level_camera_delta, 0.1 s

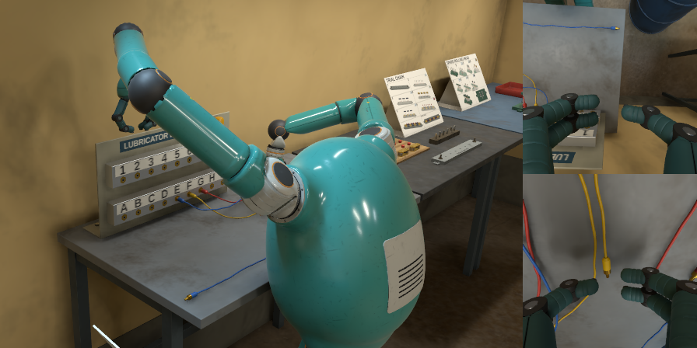R 59 811 1861, -12 97 -22, 88 0 -47, 24, tips 0 -21 129, 12 20 131, -12 20 131. L -291 476 1489, 10 99 -9, -66 -1 -75, 24, tips 0 22 129, 12 -20 130, -12 -20 130. Base. Camera 861, 2 36 93, 100 -5 0

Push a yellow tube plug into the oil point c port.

R500500500500500500501t500500500i500500500m500500500 L500500500500500500499t500500500i500500500m500501500
